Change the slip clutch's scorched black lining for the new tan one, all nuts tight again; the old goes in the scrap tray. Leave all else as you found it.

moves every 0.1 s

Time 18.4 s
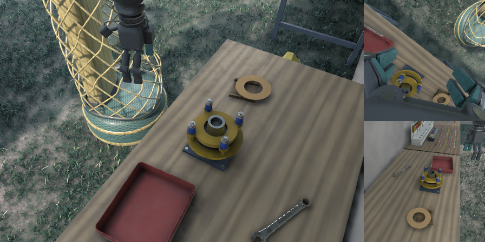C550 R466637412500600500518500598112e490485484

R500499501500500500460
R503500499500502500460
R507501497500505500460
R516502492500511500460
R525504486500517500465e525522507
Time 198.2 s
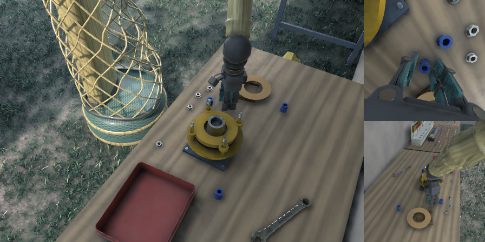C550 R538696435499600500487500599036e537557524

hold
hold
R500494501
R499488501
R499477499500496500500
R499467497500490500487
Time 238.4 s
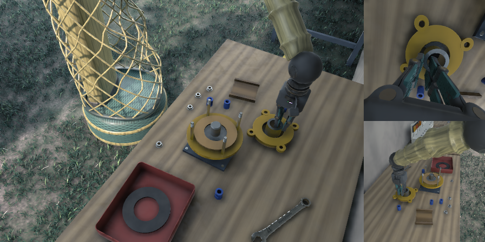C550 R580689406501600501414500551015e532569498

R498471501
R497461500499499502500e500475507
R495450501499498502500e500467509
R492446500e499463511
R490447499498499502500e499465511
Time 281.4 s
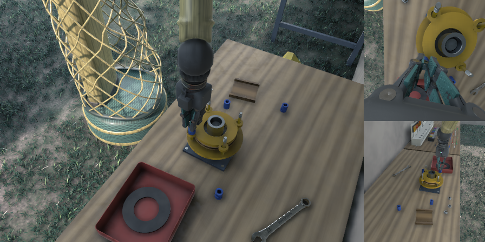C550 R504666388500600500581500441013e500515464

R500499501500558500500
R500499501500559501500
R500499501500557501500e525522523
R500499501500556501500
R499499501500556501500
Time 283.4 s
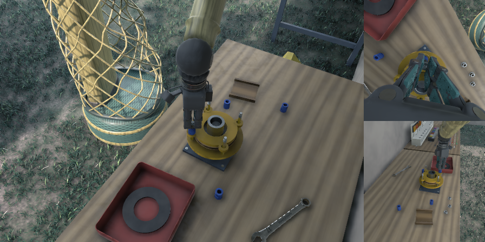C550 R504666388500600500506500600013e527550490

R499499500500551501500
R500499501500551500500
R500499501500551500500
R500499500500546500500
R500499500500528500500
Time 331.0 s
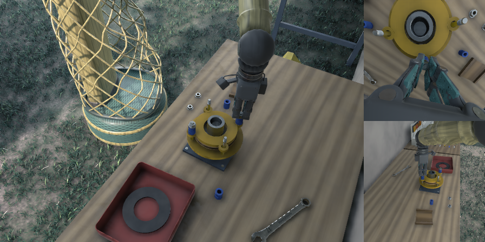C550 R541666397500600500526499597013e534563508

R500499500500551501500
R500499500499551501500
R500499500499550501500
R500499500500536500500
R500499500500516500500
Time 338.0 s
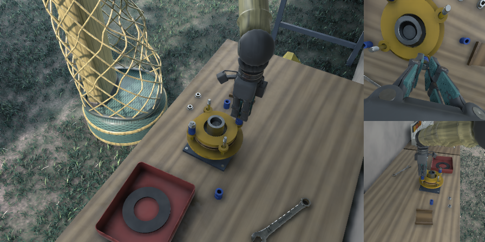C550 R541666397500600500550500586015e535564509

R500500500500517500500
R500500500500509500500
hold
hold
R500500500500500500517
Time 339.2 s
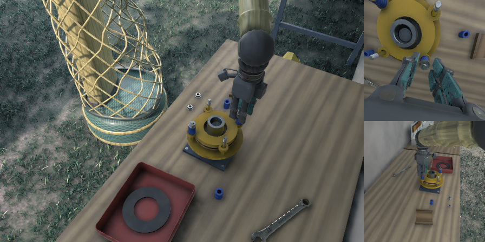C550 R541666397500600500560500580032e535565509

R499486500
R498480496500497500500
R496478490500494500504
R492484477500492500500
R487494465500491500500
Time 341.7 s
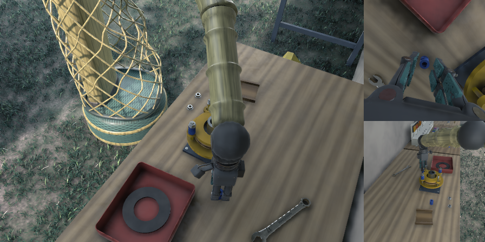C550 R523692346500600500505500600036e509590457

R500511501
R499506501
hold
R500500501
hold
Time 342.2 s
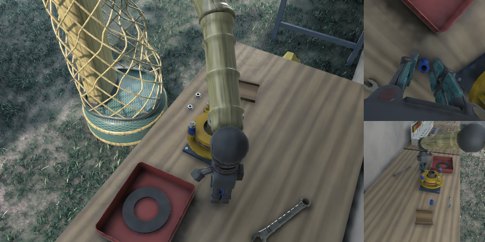C550 R523696347500600500505500600036e508592457

R500499500500500500464
hold
hold
R500499501
hold
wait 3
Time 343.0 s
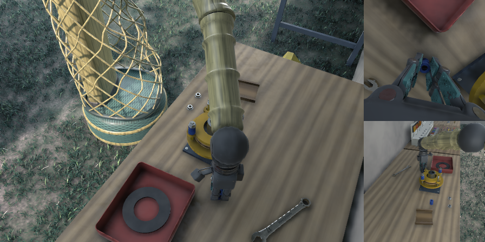C550 R523696346500600500505500600020e508592457

R500493501500499500500
R500485501500498500500
R500471504500494500500
R500460508500489500500e513468512
R502452515500486501500e517460518
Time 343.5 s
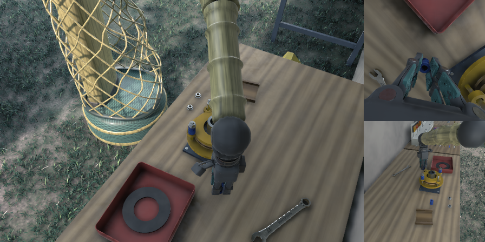C550 R523685348501600500495500600020e511584460

R503448521500485501500e520461524
R503447524500484501500e519460527
R503450525500483501500
R504456530500484500500
R503469537501485500500
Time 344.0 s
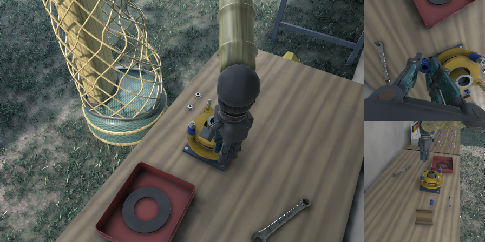C550 R525659360501600499467501594020e521562474

R505483538501487501500
R505497534501489501500
R503508522501492501500
R501511510500495500500
R500508503
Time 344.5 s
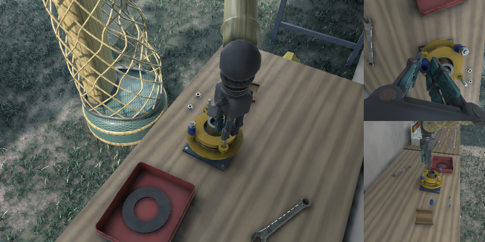C550 R527657374500600500451500587020e527557486

R500502501500499500500
hold
hold
hold
R500502500
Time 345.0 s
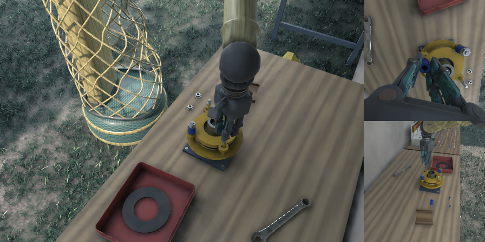C550 R527659374500600500450500587020e527558486

R500505501
R500508501
R500509501
R500513501
R500517501
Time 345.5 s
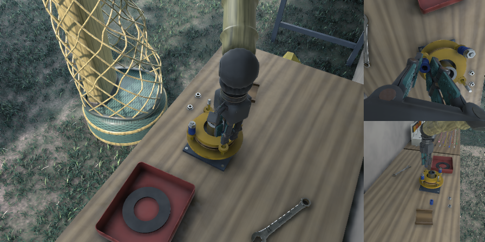C550 R527663374500600500450500587020e527561485

R500519500
R499516500
R499511501
R499507501
hold
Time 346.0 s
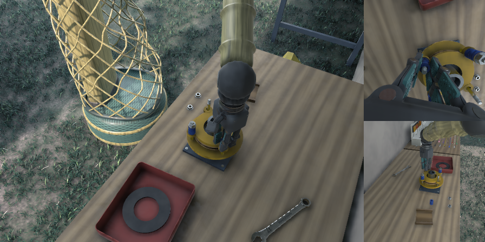C550 R527671374500600500450500587020e526565484

hold
R500501500500500500516
hold
hold
hold
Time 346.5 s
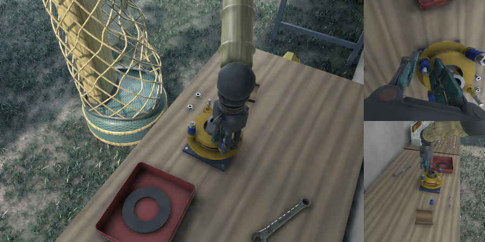C550 R527672374500600500450500587036e526566484

hold
hold
R500493501
R500486501500499500500
R499475502500495500500
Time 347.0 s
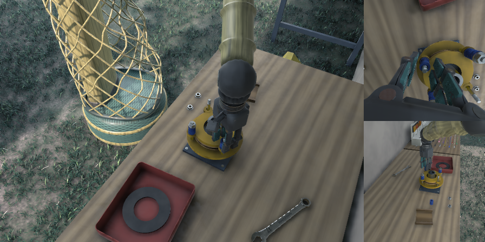C550 R527669374500600500449500586036e527564485

R497468505500489500500
R495471514500482500500
R491482524500477500497
R488492533500472500500
R485498539500469501500
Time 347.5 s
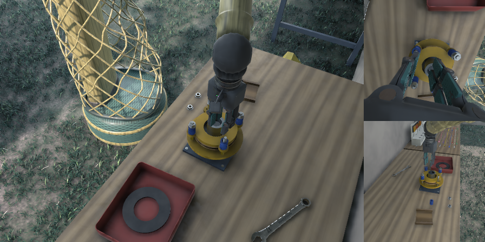C550 R523658383501600500423501563033e529552493

R484500541500467501500
R484500541501467500500
R484500541501467500500e501477523
R484500541500467501500
R484501542500467501500
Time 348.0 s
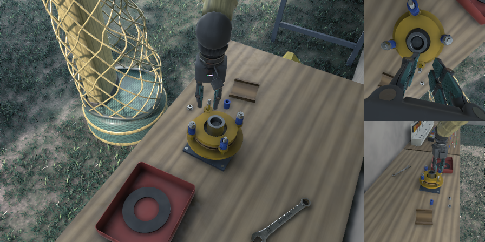C550 R516658402501600500401501513033e531541508

R484503541501467500500
R485510538501467500500
R486519535501467501500
R488527529500467501500
R491534524500467500500
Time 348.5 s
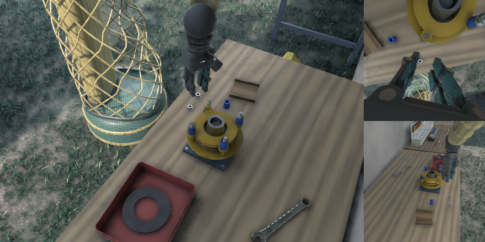C550 R508664423500600500411500454033e532536517

R492538520501467500500
R492538517501468500500
R493538515500468500500e505523498
R495535514500470500500e505525500
R497526510500477500500e504521501
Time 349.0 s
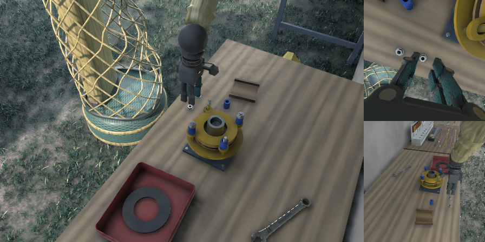C550 R504685432500600500453500412033e534547516

R499517505500486499500
R499508501500493499500
R499502500500498500500
hold
hold
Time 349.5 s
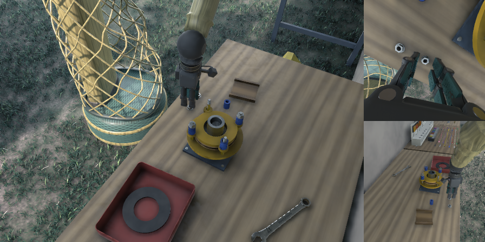C550 R503691434500600500470500404033e534550515

R500503500
R500508500
R500513500
R500515500
R500512500
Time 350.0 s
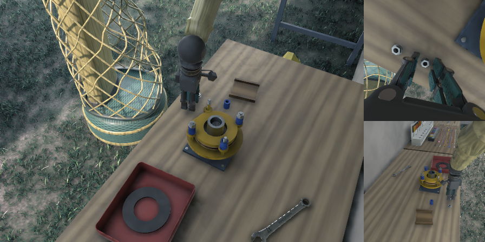C550 R503695434500600500470500405033e535554514

R500507500
R500503500
hold
hold
R499500500500500500468
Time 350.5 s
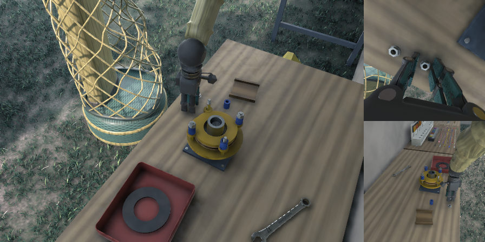C550 R504698434500600500470500405033e535556513

hold
hold
hold
hold
hold
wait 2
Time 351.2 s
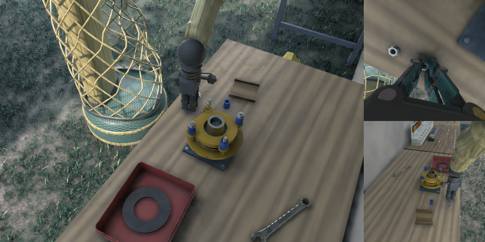C550 R503698434500600500470500405013e535556513

R500493501500499500500
R500485500500497500500
R502472497500491500500
R503461494500485500500
R505454489500480500500
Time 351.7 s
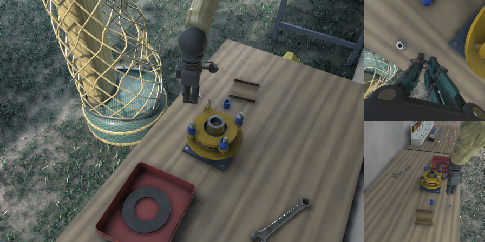C550 R504685432500600500486500401013e534548516

R507451484500478500500
R508449480500477500500
R509451477500477500500
R511459471500478500500
R514470464500479500500
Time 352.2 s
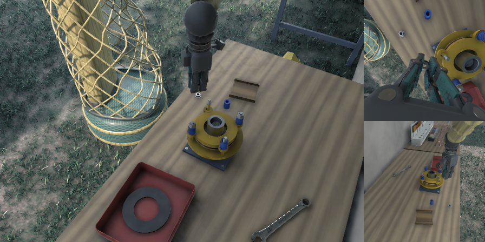C550 R508662421500600500524500403013e531533515

R518484456500478500500
R520494451500478500500
R521499450500478500500
R521500449499477499500
R520500449499477499500
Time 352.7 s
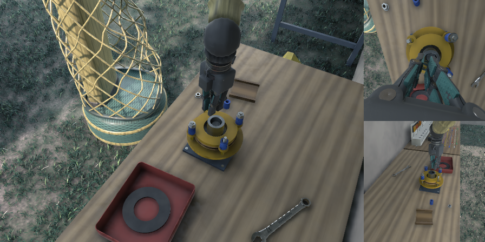C550 R520657392499600501565501424013e527537497

R520500450499478499500
R517503457499480499500
R514507466500484499500
R509510480499489499500
R504511492499493499500
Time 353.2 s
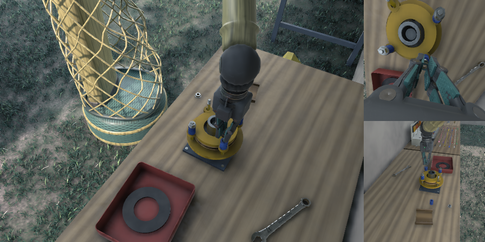C550 R526661374499600500585501447013e522545480

R502507499499496499500
hold
hold
hold
R500502501
R500504501
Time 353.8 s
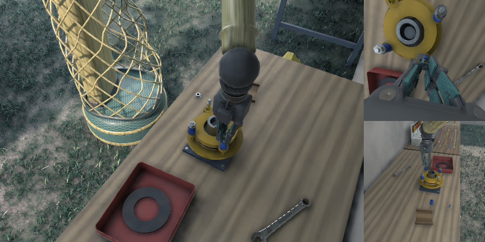C550 R527662374500600500586500449013e522546479

R500505501
R500506501
R500507501
R500505501
R500503500
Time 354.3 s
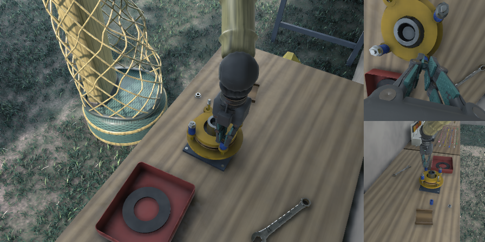C550 R527665374500600500586500449013e522548479

hold
hold
R500501500500508500500
R500500500500517500500
R500500500500525500500
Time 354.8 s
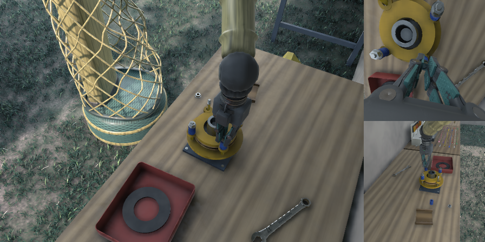C550 R527665374500600500579500439013e522549479

R500500500500533500500
R500500500500543500500
R500500500500550500500
R500500500500553500500
R500500500500553500500
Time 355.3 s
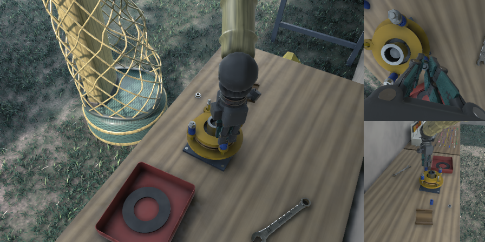C550 R527665374500600500512500401013e524555482

R500500500500552501500
R500500500500552501500
R500500500500552501500
R500500500499552500500
R500500500499552501500
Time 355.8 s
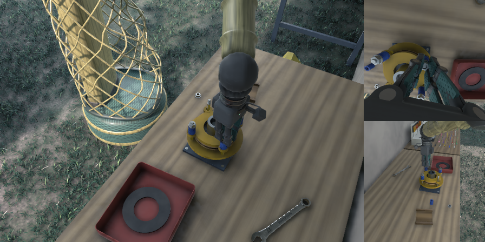C550 R527665374500600500426500432013e526560484

R501500500500553501500
R500500500500552500500
R500500500499552500500
R500500500500552501500
R501500500500552501500
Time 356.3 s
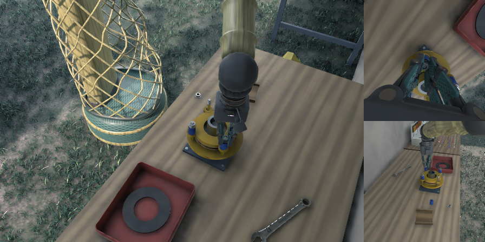C550 R527665374500600501402500522013e527565486

R501500500499551501500
R501500500499552500500
R501500500500552500500
R501500500500551500500
R501500500499551500500
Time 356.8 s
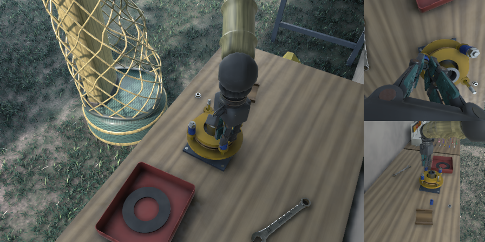C550 R527665374500600501453500588013e528568487

R501500500500552501500
R501500500500552501500
R501500500500551500500
R501500500499551500500
R501500500499552500500
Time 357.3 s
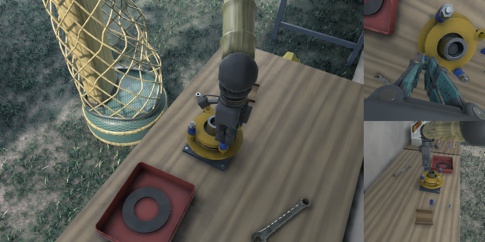C550 R527665374500600500545500589013e528571488

R501500500500550500500
R501500500500534500500
R501500500500514500500
hold
hold
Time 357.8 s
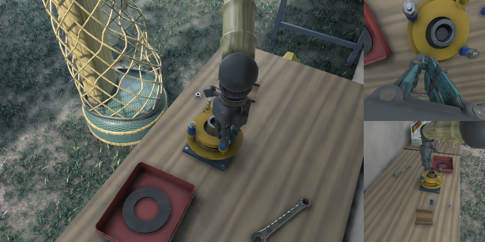C550 R527665374500600500587500549013e528572489

R500500500500500500500
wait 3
R500500500500500500512
hold
hold
R500499501
hold
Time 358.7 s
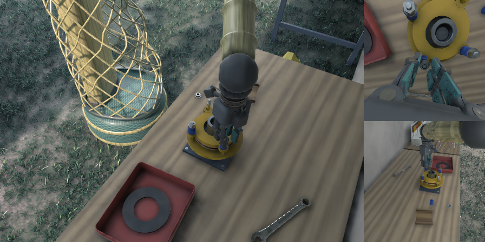C550 R527666374500600500588500548025e528572488

R500498501500486500500
R500498501500466500500
R499498501500453500500
R499499501500450499500
R500499501500449499500
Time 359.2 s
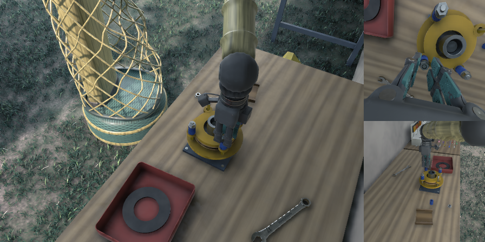C550 R527665374500600500544500590025e528570488

R500499500499449500500
R500499500499449500500
R500499501500449500500
R499499501500449500500
R500499501500449500500
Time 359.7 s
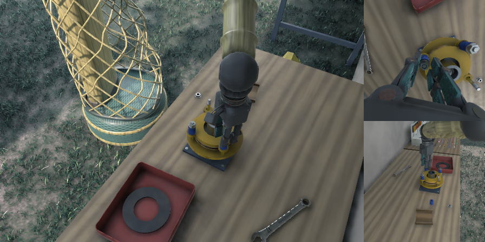C550 R527665374500600500453500588025e528567487

R500499501500449500500
R500499500500449500500
R500499500500449499500
R500500501500449499500
R499499501500449500500
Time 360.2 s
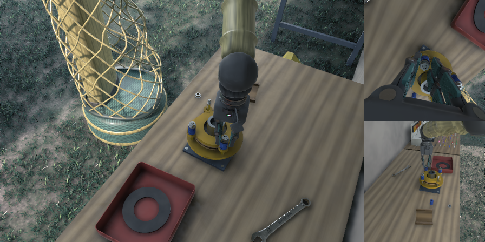C550 R527665374500600500401500513025e527564486

R500499501500449500500
R500499501500449500500
R500499501500448500500
R499499500500447500500
R500499500500446499500
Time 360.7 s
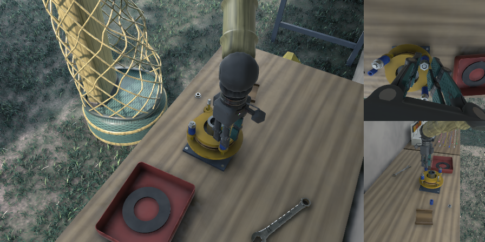C550 R527665374500600500426500433025e526560484

R500499501500447499500
R500499501500447500500
R500499501500446500500
R500499501500446500500
R499499500500447500500
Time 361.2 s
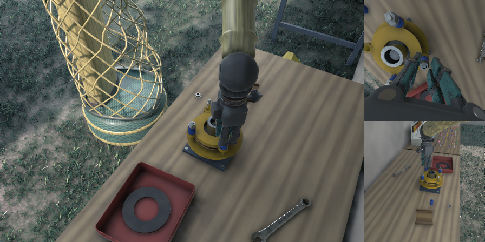C550 R527665374500600500526500403025e524554482

R499499501500447500500
R500498500500447499500
R500499501500459499475
R500499501500480500500
hold
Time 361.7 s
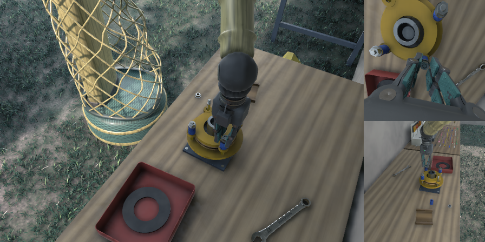C550 R527665374500600500586500448014e522548478

hold
R500499500500500500500
hold
R499499500500512500500
R499499500500533500500
